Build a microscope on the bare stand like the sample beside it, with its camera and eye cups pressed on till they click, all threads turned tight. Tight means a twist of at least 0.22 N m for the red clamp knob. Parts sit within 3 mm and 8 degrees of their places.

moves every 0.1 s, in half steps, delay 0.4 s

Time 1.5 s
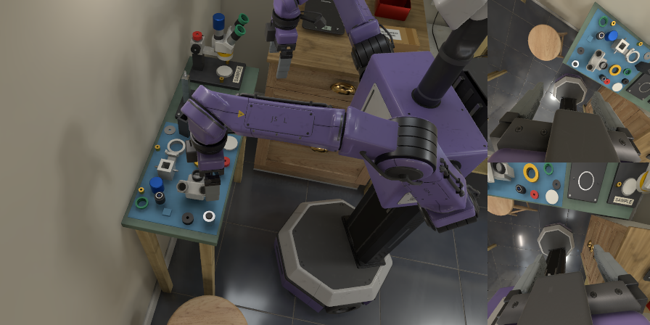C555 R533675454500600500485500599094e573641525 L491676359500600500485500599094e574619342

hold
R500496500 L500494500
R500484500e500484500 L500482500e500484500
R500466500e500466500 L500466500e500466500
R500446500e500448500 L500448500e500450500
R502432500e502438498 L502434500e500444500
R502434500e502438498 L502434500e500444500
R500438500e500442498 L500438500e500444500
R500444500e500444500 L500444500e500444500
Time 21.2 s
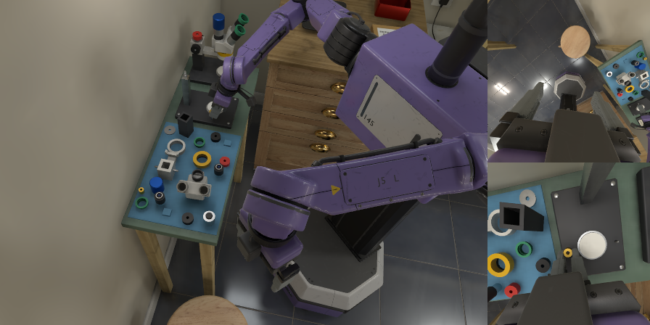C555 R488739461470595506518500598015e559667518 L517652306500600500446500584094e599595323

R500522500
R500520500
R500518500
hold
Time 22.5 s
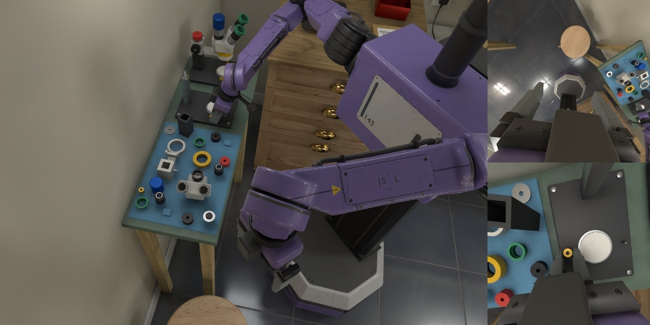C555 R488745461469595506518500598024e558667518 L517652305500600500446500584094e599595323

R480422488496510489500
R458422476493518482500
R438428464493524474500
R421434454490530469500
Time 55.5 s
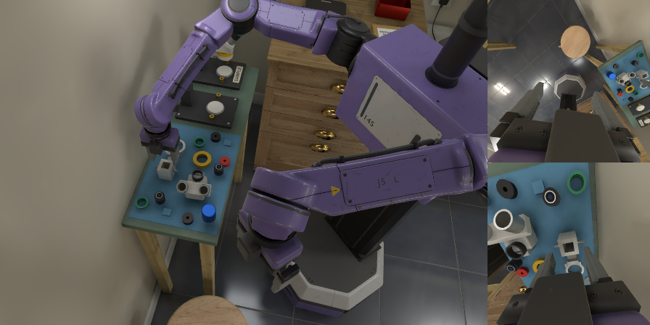C555 R455731406501600501402501519056e505644466 L517652305500600500446500584094e599595323

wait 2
R502510500
R502520500
R502534500500500502500
R502542500
R502540500
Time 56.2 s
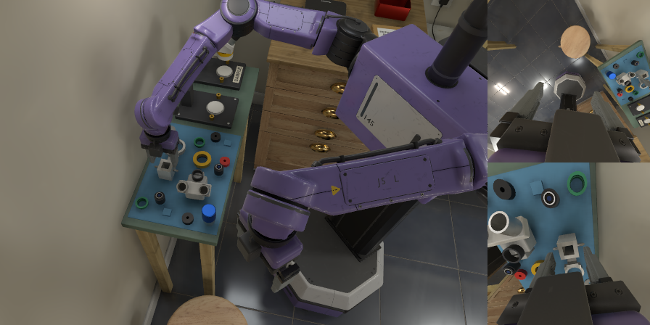C555 R454732406501600500402501519056e504645465 L517652305500600500446500584094e599595323

R502530500
R502518500
hold
hold
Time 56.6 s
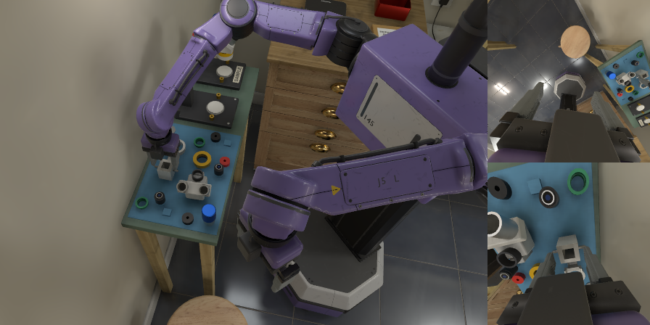C555 R455736406500600500402500519056e504647464 L517652305500600500446500584094e599595323

hold
R500500500500500500460
R500500500500500500460
R500500500500500500460
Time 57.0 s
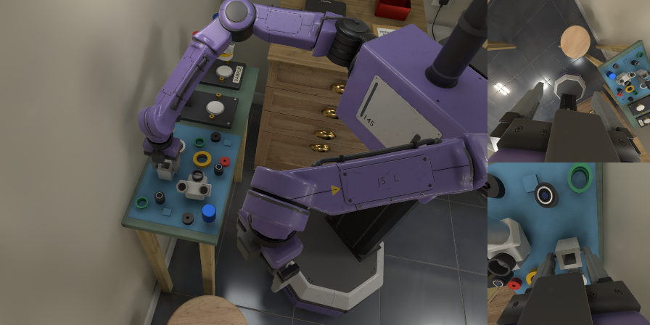C555 R455740406500600500402500519056e504648463 L517652305500600500446500584094e599595323

R500500500500500500490
R500500500500500500490
R500500500500500500490
hold
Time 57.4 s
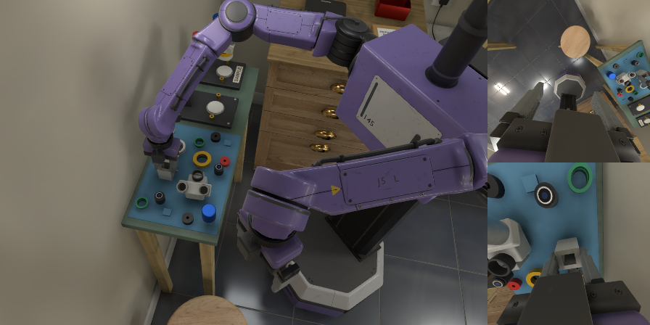C555 R455741406500600500402500519041e504648463 L517652305500600500446500584094e599595323

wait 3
R500478500
R500454502500502500500e506482520
R504430511500508502500e510472534
R511420527500516500500e513472547
R518426546500530500500e520472563
R520438565500540500500e527474572
R524450576500548500500
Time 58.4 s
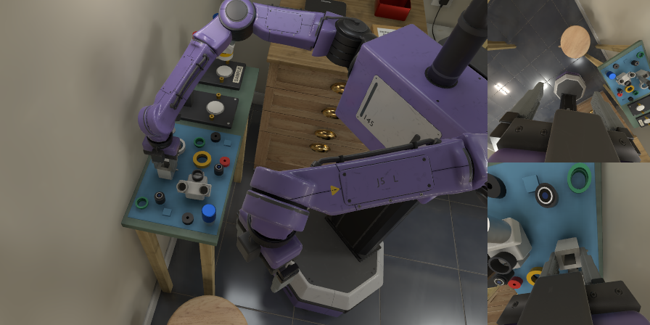C555 R455738406500600500402500519041e504647464 L516652305500600500446500584094e599595323

R525456580500550498500
R527458581500552498500
R527460581500552498500
R525460582500552500500
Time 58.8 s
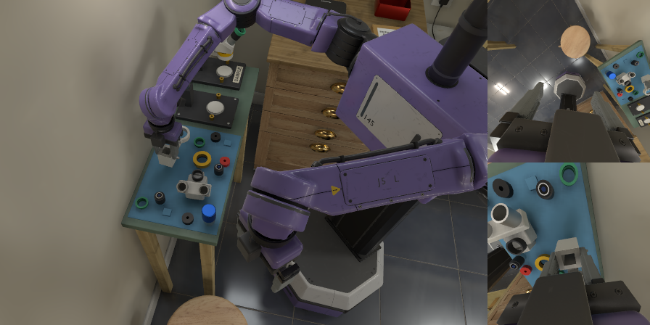C555 R457727412499600500405499532041e507643473 L517652305500600500446500584094e599595323

R523458582500552500500
R521460583500552498500
R519458583500552498500
R514460584500552498500
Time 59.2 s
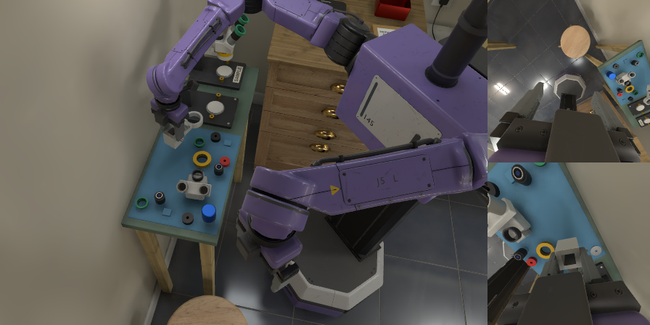C555 R460720425499600499418500557041e513641486 L517652305500600500446500584094e599595323

R512458584500554498500
R508460583500554498500
R506460585500552498500
R502460586502552500500
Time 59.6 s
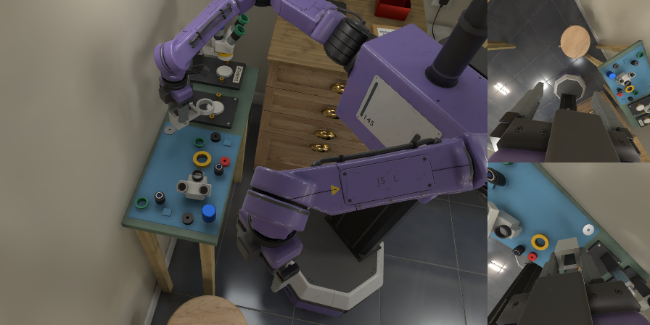C555 R464714438499600499437500578041e522644498 L517652306500600500446500584094e599595323

R502458586502552500500
R500458586500552500500
R500460586500552498500
R498460583500550498500
